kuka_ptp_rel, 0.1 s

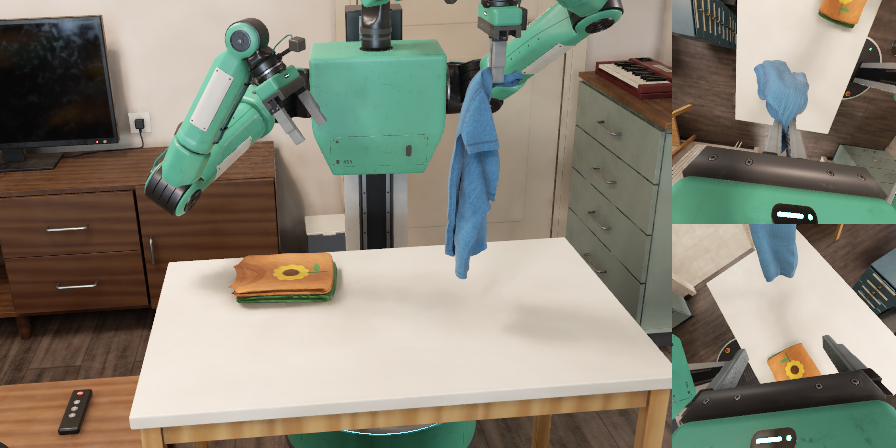R joints 68 31 -21 119 -85 114 -172, 485 -150 1144, 16 54 -83, 94 -33 -3, 110. L joints 131 29 -102 72 122 -109 -39, 606 189 1266, -1 0 -100, -100 -9 1, 7. Torso joints 554. Base. Camera 2009 -77 1586, -92 -2 -39, 0 100 -3

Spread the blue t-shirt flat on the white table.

R: PTP_REL {A1 0.00, A2 -0.02, A3 -0.07, A4 -0.05, A5 -0.06, A6 -0.03, A7 -0.04}
L: PTP_REL {A1 -0.06, A2 0.02, A3 0.00, A4 -0.04, A5 -0.04, A6 0.01, A7 -0.06}
L: GRIP(7.7)
